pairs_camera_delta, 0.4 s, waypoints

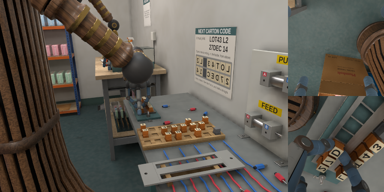R -27 52 1217, 5 96 29, 100 -6 1, 15, tips 0 -17 178, 116 0 177, 0 18 179, -123 0 175. L -201 -227 1609, 5 95 30, 93 7 -37, 195, tips 0 110 179, 110 0 179, 0 -110 179, -110 0 179. Base. Camera 1271, -5 -95 -30

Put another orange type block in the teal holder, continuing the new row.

R: position x=+0 y=+0 z=+0 grip=+3 thumb thumb_x=+0 thumb_y=-2 thumb_z=+0 index index_x=+1 index_y=+0 index_z=+0 middle middle_x=+0 middle_y=+1 middle_z=+0 ring ring_x=+0 ring_y=+0 ring_z=+0 | L: position x=+0 y=+0 z=+0 | base forward=+0 left=+0 turn_left=+0.0
